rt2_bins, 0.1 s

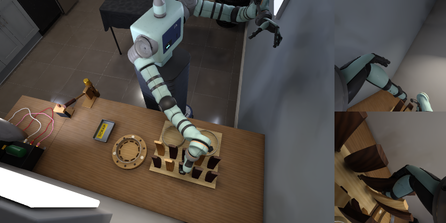R 501 -549 222, -41 6 -91, 32 -93 -20, 8, tips 13 25 104, 17 46 105, 3 46 105. L 540 -20 603, -4 -98 -22, -99 7 -15, 81, tips 13 10 103, 18 -89 104, 3 -89 105. Base. Camera 581 -717 1115, -31 37 -88, 82 57 -5

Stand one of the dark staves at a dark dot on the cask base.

0 128 128 129 128 128 128 255 128 128 128 128 128 128 128 128 128 128 128 128 128 128 128 0 128 128 128 128 128 128 128 128 128 128 128 128
